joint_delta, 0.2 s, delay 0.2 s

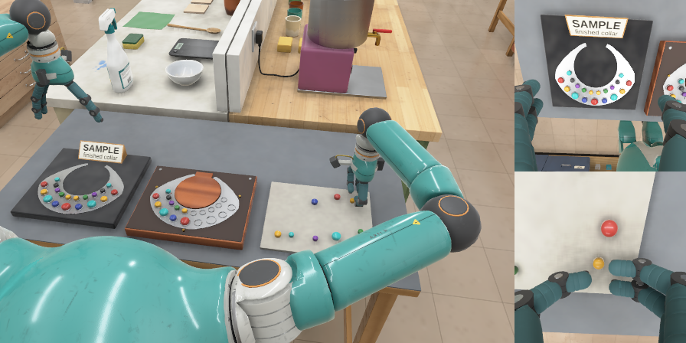R joints 96 90 -67 90 98 -87 18, 532 -416 26, 0 0 -100, 99 12 0, 16, tips 0 -17 129, 12 16 130, -12 16 130. L joints 142 84 -88 92 -65 105 -50, 500 304 231, 0 0 -100, 0 -100 0, 126, tips 0 75 145, 12 -74 147, -12 -74 147. Torso joints 372. Base. Camera -206 -265 757, 73 11 -67, 15 -99 0

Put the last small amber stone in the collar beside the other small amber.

R481500497510494522505501t500500500i500500500m500500500 B500500500
